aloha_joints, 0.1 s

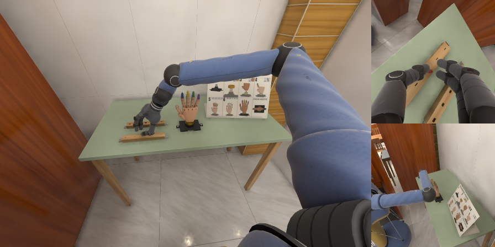R joints 102 39 -102 117 -48 2 138, 720 29 74, 17 53 -83, 81 41 42, 15, tips 0 -20 177, 15 18 178, -15 18 178. Torso joints 498. Base. Head -18 39. Camera 137 -32 564, 73 -24 -64, -32 -95 0
[1.783, 0.678, -1.783, 2.050, -0.843, 0.033, 2.417, 0.10, 0.000, -0.020, 0.177, 0.015, 0.018, 0.178, -0.015, 0.018, 0.178, 0.498, 0.000, 0.000, 0.000, -0.322, 0.685]

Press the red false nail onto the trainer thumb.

[1.783, 0.680, -1.782, 2.051, -0.840, 0.031, 2.415, 0.10, 0.000, -0.019, 0.177, 0.015, 0.017, 0.178, -0.015, 0.018, 0.178, 0.498, 0.000, 0.000, 0.000, -0.320, 0.685]
